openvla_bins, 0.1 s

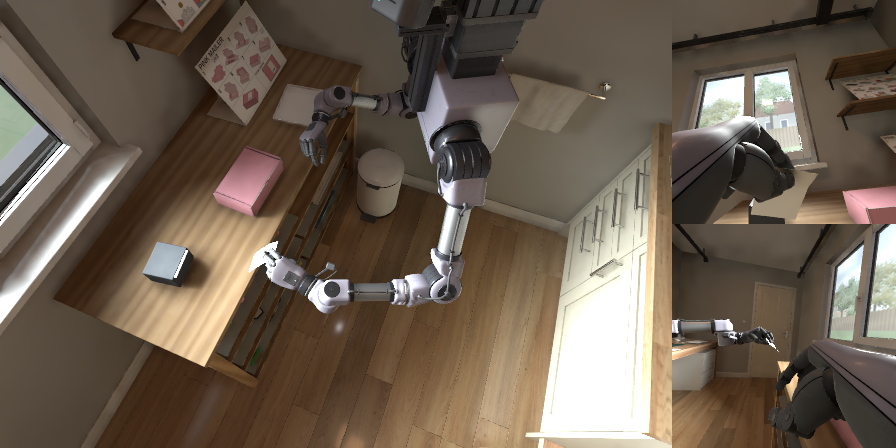R -61 -221 1399, 16 94 29, -65 32 -69, 11, tips 15 28 124, 22 65 126, 5 44 74, -11 40 66, -27 38 59. L -192 87 1203, -58 -41 71, 62 34 71, 0, tips 15 -42 124, 21 -52 125, 5 -58 124, -12 -43 55, -28 -40 50. Base. Camera 1286, -2 -47 -88

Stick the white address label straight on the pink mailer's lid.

112 124 130 130 123 131 0 128 129 128 128 127 128 128 128 128 128 128 128 128 128 128 123 114 137 128 129 134 0 128 128 128 128 128 128 128 128 128 128 128 128 128 128 128 128 128 128
